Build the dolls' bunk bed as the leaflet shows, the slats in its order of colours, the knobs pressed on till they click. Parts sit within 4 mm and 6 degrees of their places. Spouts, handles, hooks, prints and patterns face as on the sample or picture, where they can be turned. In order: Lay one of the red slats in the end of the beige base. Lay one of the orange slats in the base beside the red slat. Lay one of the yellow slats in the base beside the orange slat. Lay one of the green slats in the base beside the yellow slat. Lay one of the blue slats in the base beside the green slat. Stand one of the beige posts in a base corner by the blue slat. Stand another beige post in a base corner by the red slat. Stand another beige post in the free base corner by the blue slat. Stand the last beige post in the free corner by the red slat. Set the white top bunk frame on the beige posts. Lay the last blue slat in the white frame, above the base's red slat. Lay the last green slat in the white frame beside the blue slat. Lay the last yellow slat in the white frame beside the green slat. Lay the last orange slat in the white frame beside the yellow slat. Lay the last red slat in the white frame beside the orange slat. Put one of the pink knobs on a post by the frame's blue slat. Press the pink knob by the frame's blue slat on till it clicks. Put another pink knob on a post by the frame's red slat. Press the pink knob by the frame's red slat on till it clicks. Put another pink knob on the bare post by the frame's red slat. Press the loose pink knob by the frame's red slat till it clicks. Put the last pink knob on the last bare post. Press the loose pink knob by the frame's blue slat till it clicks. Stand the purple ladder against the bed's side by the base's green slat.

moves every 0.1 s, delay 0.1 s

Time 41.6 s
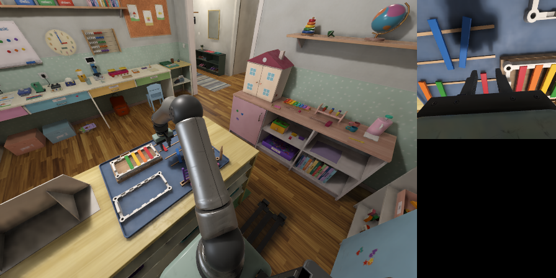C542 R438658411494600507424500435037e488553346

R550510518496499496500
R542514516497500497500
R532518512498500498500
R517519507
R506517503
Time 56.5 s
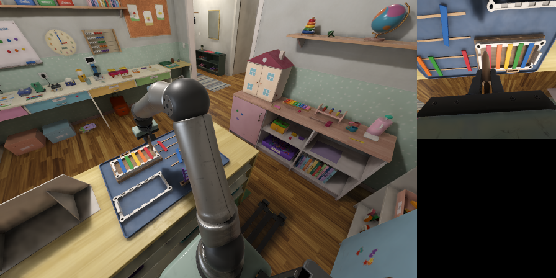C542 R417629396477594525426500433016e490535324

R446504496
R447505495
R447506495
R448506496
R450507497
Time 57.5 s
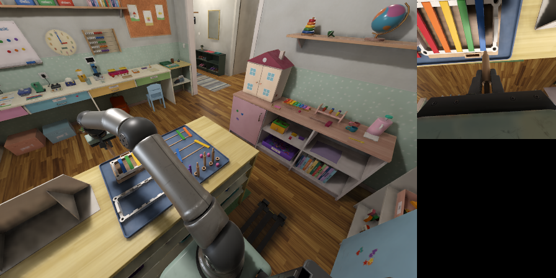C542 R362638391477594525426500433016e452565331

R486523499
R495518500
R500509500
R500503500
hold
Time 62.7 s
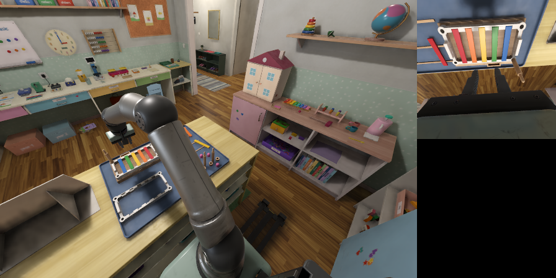C542 R393633392477594525426500433033e473543327

R554499503499500499500
R554499503499500499510
R554499504
R555499503499500499500
R554499503
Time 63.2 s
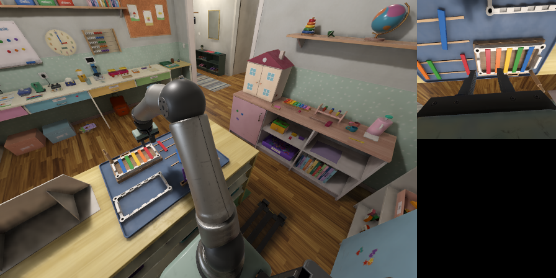C542 R420632394478595523426500433043e491533323

R554499503
R555499503499500499500
R554499503e526493491
R554499504
R555499503499500499500
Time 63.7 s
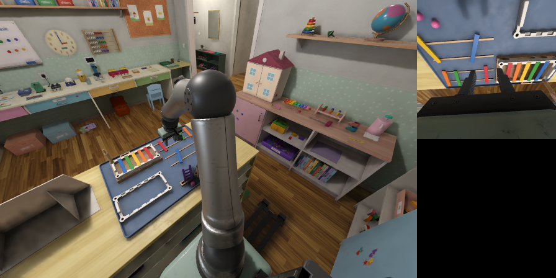C542 R453632396479595522426500433043e506528317

R554499503
R553499503
R554500503499500499500
R555502503
R555504504
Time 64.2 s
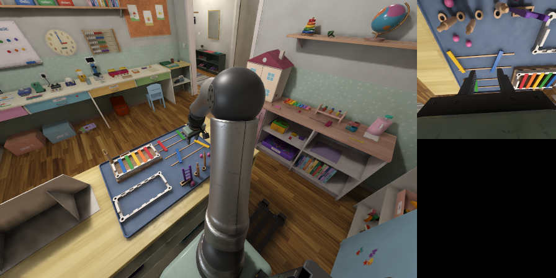C542 R483631398480596521426500432043e516526313

R552507503
R542513502
R531517502499500499500
R517518501
R505516501
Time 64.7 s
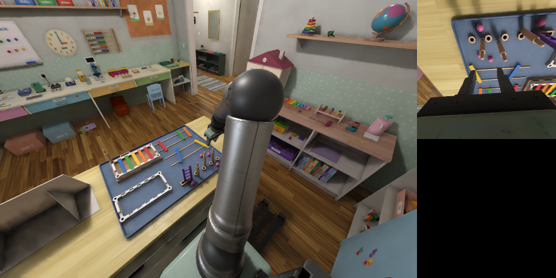C542 R508637399481596520426499432043e524527314

R500509500
hold
R500500499
hold
R500501500
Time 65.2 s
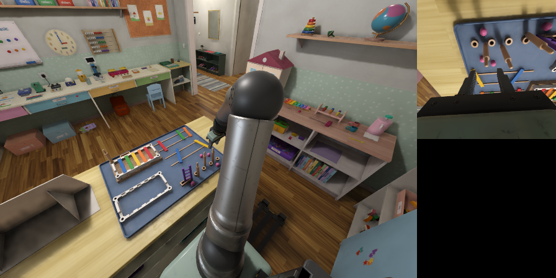C542 R510641399481596520426500432043e526528317

R500507500
R500515500
R500523500
R500529500
R500531500
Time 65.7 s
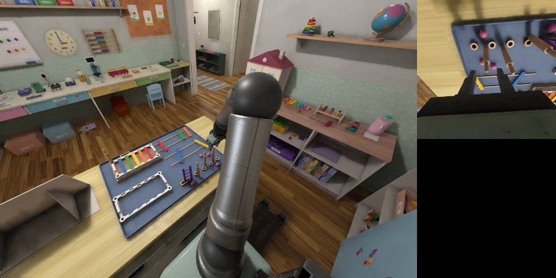C542 R510645399481596520426500432043e527530320

R500528500
R500521500
R500515500
R500508500
hold
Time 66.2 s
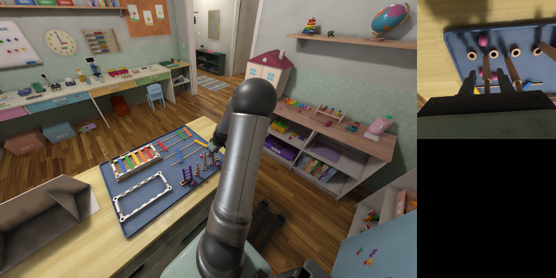C542 R510660399481596520426500432043e529536329

hold
R500500500500500500460
R500500500500500500460
R500500500500500500460
R500500500500500500483
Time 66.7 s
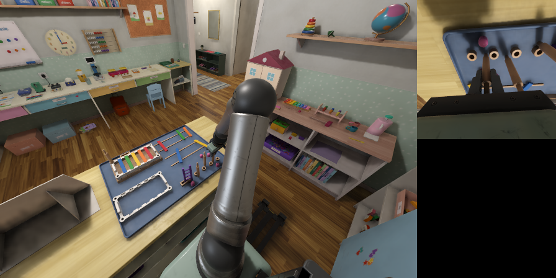C542 R510661399481596520426500432017e529536329

R500498500
R500492500
R499483500
R496469501
R490459503
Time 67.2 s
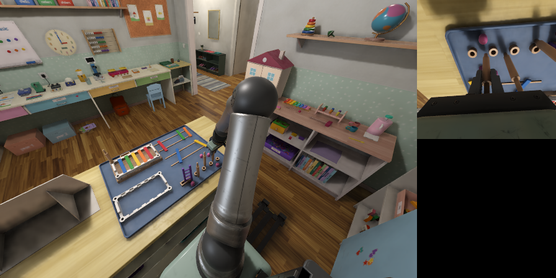C542 R509656399481596520426500432016e528534327

R477459506
R465467510
R456477512
R451485513e485502507
R449492514
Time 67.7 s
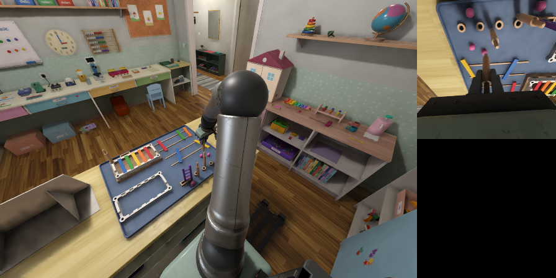C542 R492638404482596520426500432016e520529319

R449496515
R449499515
R449500514
R449501514
R449502514
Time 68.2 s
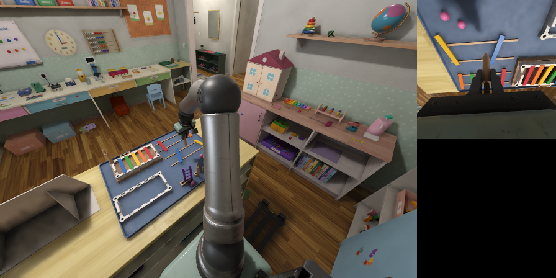C542 R467636411481596520426500432016e509534328

R449502514
R448501514
R449502514
R449502514
R450502514
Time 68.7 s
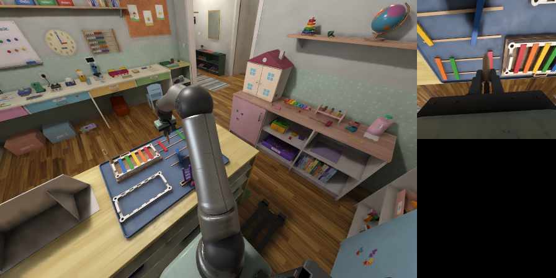C542 R436637419482596520426500432016e494543338

R452502514
R454503513
R456504512
R459506511
R465509510
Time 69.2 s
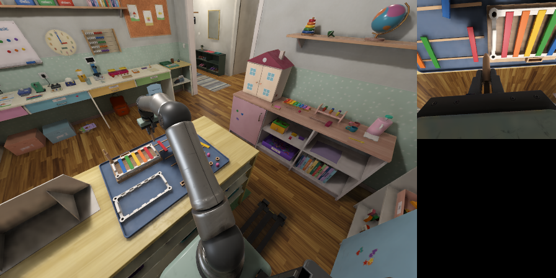C542 R410639426482596520426500432016e477558346

R477513507
R489516503
R496517501
R499515500
R500509500
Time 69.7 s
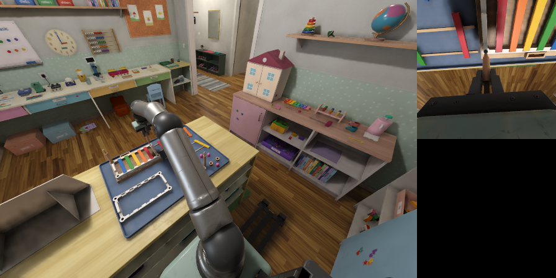C542 R401647429481596520426500432016e469570349

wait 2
R500500500
R501502500
R501503499
R501504499
R500505500
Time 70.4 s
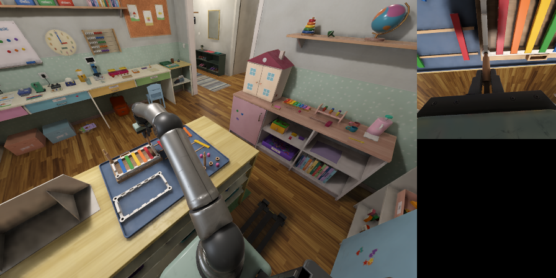C542 R402649429481596520426500432016e469570349

R500506500
R500505500
R500504500
R500506500
R500507500
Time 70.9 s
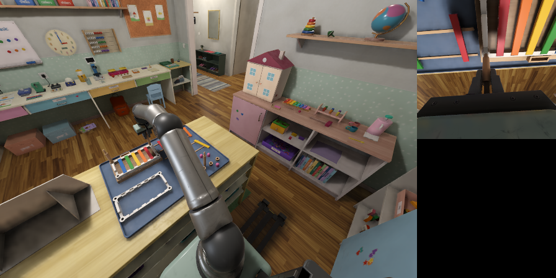C542 R401651429481596520426500432016e468571350

R500507500
R500508500
R500508500
R500508500
R500509500
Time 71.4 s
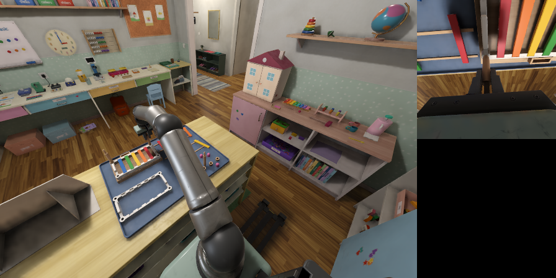C542 R401653429481596520426500432016e468572350

R500509500
R500508500
hold
R500506500
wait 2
R500501500500500500500
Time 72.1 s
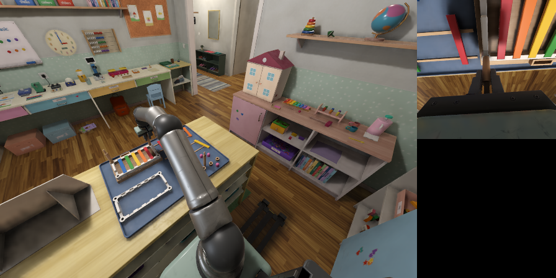C542 R401655429481596520426500432016e468572351

hold
hold
hold
R500500500
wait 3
R500500500500500500517
hold
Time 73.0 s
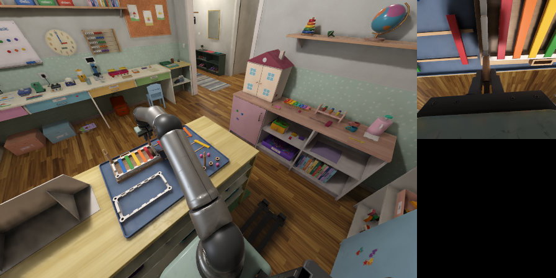C542 R401655429481596520426500432016e468572350

hold
hold
hold
R500497500
R500492500
R502480499
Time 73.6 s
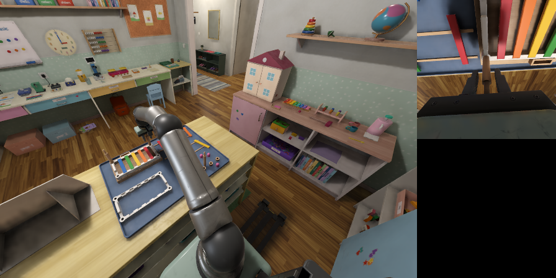C542 R402654428481596520426500432033e468572350

R505468496500500499500
R517468489499497498500
R529478480497495498500
R539486474497493498500
R544491470497492497500
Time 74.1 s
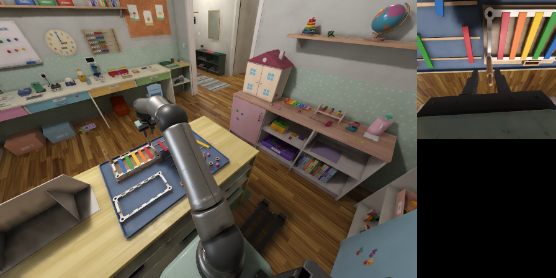C542 R411641422482597517430500429033e474560346

R546494469497492496500
R546495469497492496500
R546494469497492497500
R546494470497492497510
R546494470497492496500
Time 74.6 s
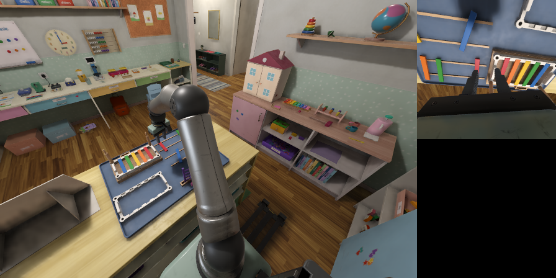C542 R433637407486598511440501420033e491541335

R546495469497492496500
R546494469497492496500
R547494470497492496500
R547495470497492495500
R546496470497492495500
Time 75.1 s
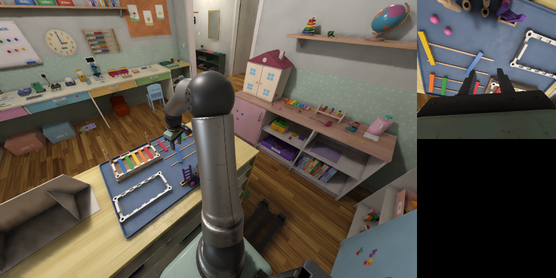C542 R462634389492600505455500411043e504530320

R546498470497492496500
R546501470498492496500
R540507474499493496500
R531513479499495497500
R520516488499497498500
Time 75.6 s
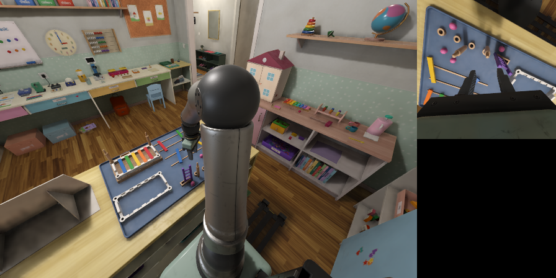C542 R485635373499600501468501405043e510523305

R508516496
R501511500
hold
R500501500
hold
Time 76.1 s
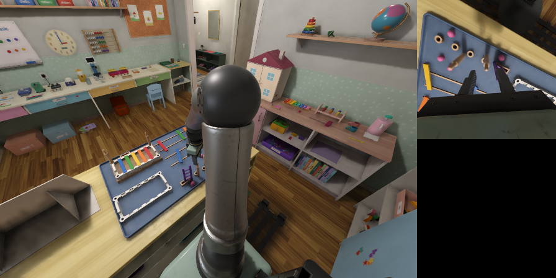C542 R489641371500600500470500405043e511523306

hold
hold
R500506500
R500514500
R500522500
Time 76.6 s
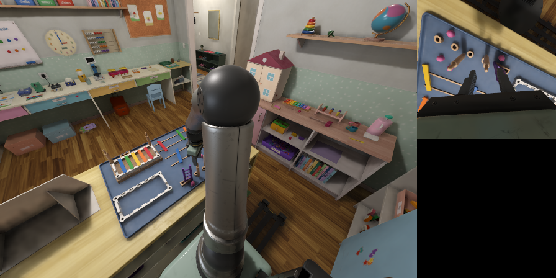C542 R489643371500600500469500405043e511524307

R499528500
R499531500e502510525
R500529500
R501522500
R500516500
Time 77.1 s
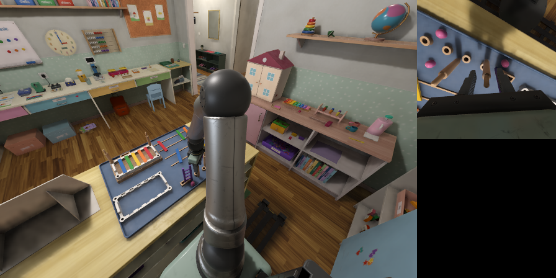C542 R488658371500600500469500405043e511528318

R500509500
hold
hold
R500499500500500500460
R500500500500500500460
R500500500500500500465
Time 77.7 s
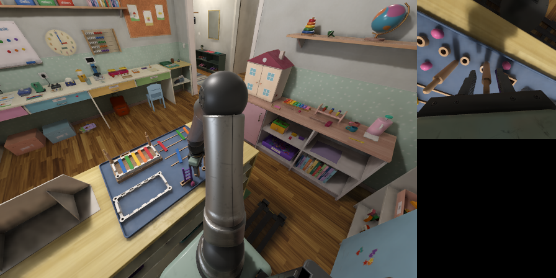C542 R488661371500600500470500405035e511530322

hold
R500499500
R500493500
R500484500
R500469500
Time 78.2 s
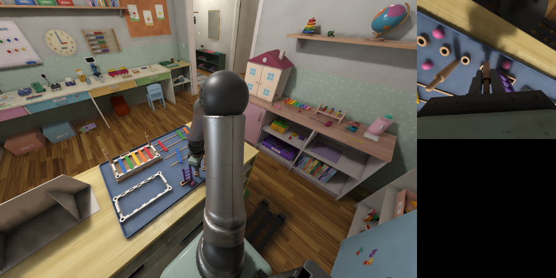C542 R488659371500600500469500405016e511529321

R499457500
R498450500
R496448500
R493447499
R490449499
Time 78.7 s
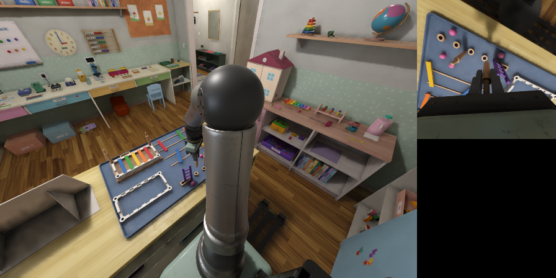C542 R487634371500600501470500405016e511523303

R485458500
R478471500
R468488499
R460502498
R454509498
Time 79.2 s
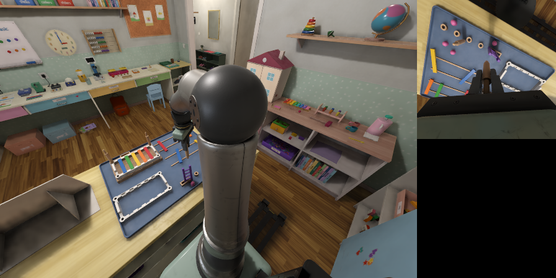C542 R475618371500600500470500405016e509521295

R449511497
R447511497
R447511498
R448511498
R448511497
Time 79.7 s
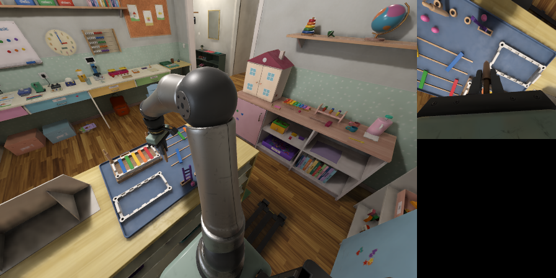C542 R447624369500600500469500405016e503524308

R447511497
R447511497
R448511497
R448511497
R449511498e469523520
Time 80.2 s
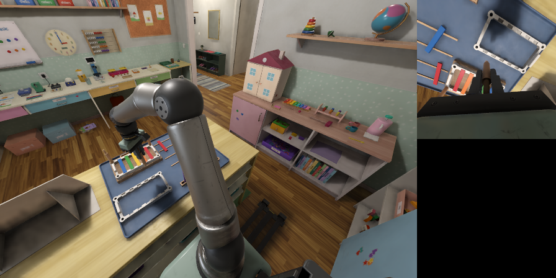C542 R421629368500600500469500405016e488533321

R449512498
R451512498
R453513497
R456514497
R459516498
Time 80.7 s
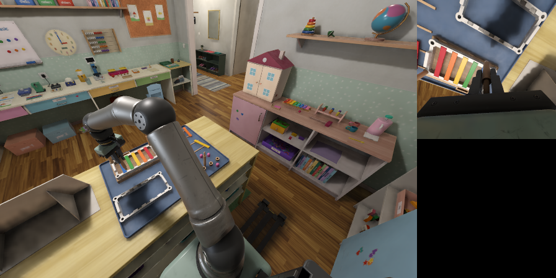C542 R391636366500600500470500405016e470547329

R465519499
R472522499
R484520499
R494516500
R499509500
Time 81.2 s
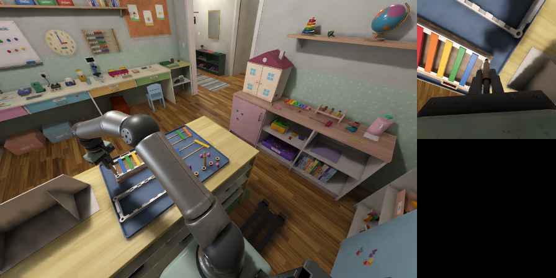C542 R376647365500600500469500405016e456560331

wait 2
R501500500
hold
R500501500
R500503501
R500504501
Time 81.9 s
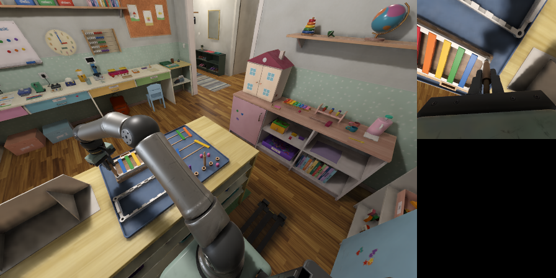C542 R376649365500600500470500405016e455561332

R500505500
R500505500
R500505500
R500505500
R500506500
